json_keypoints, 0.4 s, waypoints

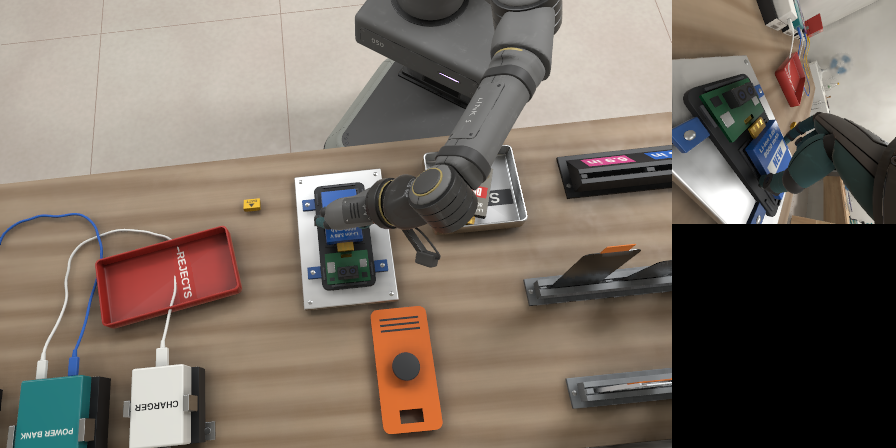R 548 116 837, -26 -30 -92, 63 -77 7, 32, tips 13 9 104, 13 70 105, 5 38 53. Camera 781 299 1588, -27 -23 -94, -54 84 -5
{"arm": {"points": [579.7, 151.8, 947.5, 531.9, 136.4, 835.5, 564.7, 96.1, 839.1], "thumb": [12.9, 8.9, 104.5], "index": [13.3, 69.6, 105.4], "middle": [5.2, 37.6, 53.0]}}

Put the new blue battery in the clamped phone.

{"arm": {"points": [581.6, 150.7, 943.8, 533.7, 130.6, 834.1, 557.2, 102.0, 835.4], "thumb": [13.4, 28.8, 101.5], "index": [15.0, 48.9, 102.3], "middle": [5.2, 37.7, 53.0]}}
